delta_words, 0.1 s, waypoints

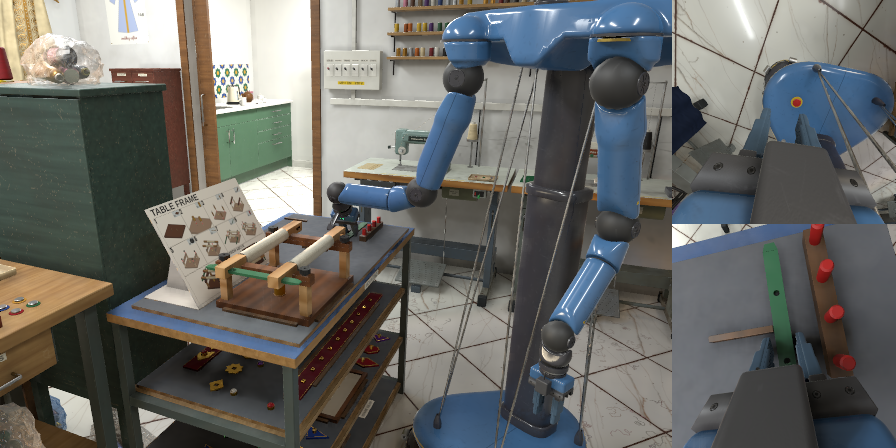R 55 627 1869, 23 82 53, 92 0 -39, 34. L 541 869 1119, 0 100 0, -60 0 80, 38. Base. Camera 1436, 0 30 95, 100 0 0

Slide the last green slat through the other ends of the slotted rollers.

R right 0 tipaway 0 close 33 L right 0 B500500500
